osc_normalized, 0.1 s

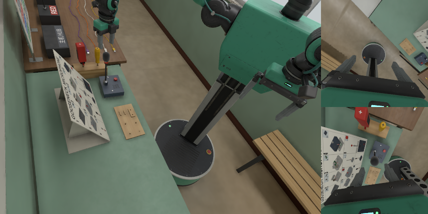R 317 -634 326, 0 0 -100, -100 8 0, 60. L 421 53 536, 0 0 -100, 0 -100 0, 110. Base. Camera 919 -108 866, -63 -16 -76, -51 83 25

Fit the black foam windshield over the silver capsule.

[0.000, 0.002, 0.011, 0.000, 0.000, 0.000, -0.09, 0.000, 0.000, 0.000, 0.000, 0.000, 0.000, -1.00, 0.000, 0.000, 0.000]
